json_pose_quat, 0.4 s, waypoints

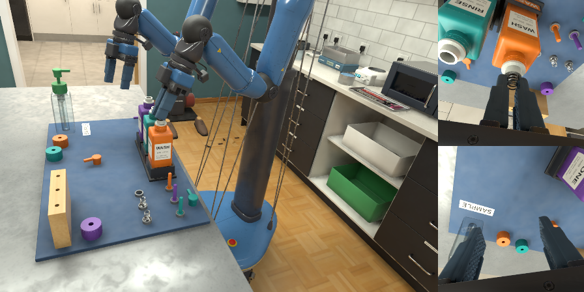R 536 -50 193, 24 8 -97, -34 94 0, 68. L 515 223 199, 42 -1 -91, 3 100 1, 12. Base. Camera 830 881 532, -54 -68 -50, -82 57 12
{"right": {"position": [0.536, -0.050, 0.193], "rotation": [0.125, -0.171, 0.977, 0.022], "gripper": 0.068}, "left": {"position": [0.515, 0.223, 0.199], "rotation": [0.215, 0.013, 0.976, 0.000], "gripper": 0.012}, "base": [0.000, 0.000, 0.000]}

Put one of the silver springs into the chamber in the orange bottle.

{"left": {"gripper": 0.030}}
